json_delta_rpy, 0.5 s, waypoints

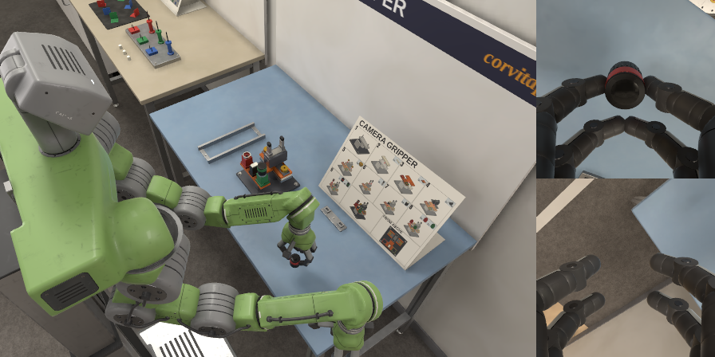R 392 -428 138, 0 1 -100, 59 81 1, 40, tips 19 -28 147, 18 28 147, -18 27 147, -18 -27 146. L 467 -140 80, 1 0 -100, -48 88 -1, 25, tips 19 20 146, 18 -21 147, -18 -6 142, -18 6 141. Base. Camera 68 -619 1174, 34 55 -77, 84 -54 -1

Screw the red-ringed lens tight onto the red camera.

{"right": {"position": {"x": 0.0, "y": 0.4, "z": 0.2}, "rotation": {"roll": -0.1, "pitch": 0.0, "yaw": 0.0}, "index": {"index_x": 0.0, "index_y": -0.1, "index_z": 0.1}, "middle": {"middle_x": 0.0, "middle_y": -0.5, "middle_z": 0.0}, "ring": {"ring_x": 0.0, "ring_y": -0.2, "ring_z": 0.0}}, "left": {"position": {"x": 1.0, "y": 102.2, "z": 67.3}, "rotation": {"roll": -0.1, "pitch": -0.2, "yaw": 14.1}, "grip": 0.07, "thumb": {"thumb_x": 0.0, "thumb_y": -14.5, "thumb_z": -5.5}, "index": {"index_x": 0.0, "index_y": 21.6, "index_z": -8.1}, "middle": {"middle_x": 0.0, "middle_y": 4.5, "middle_z": -2.0}, "ring": {"ring_x": 0.0, "ring_y": -4.6, "ring_z": -2.0}}, "base": {"forward": 0.1, "left": -0.2, "turn_left": 0.0}}
